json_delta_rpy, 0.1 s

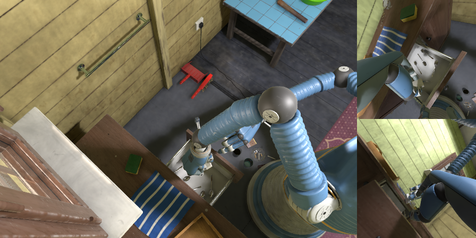R 432 379 860, 12 81 -58, -41 57 71, 40, tips 26 29 198, 27 121 200, 11 70 119, -19 65 107. L 411 502 840, -24 -47 -85, -1 -87 49, 15, tips 27 -47 197, 29 -102 199, 11 -72 101, -19 -69 90. Camera 155 736 2270, 35 -15 -93, -49 -87 -4

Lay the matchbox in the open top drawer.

{"right": {"position": {"x": 5.4, "y": -7.8, "z": -3.9}, "rotation": {"roll": -0.4, "pitch": 4.1, "yaw": -0.9}}, "left": {"position": {"x": 0.7, "y": -0.3, "z": -5.8}, "rotation": {"roll": 3.4, "pitch": -2.6, "yaw": 0.7}, "grip": 0.00}}
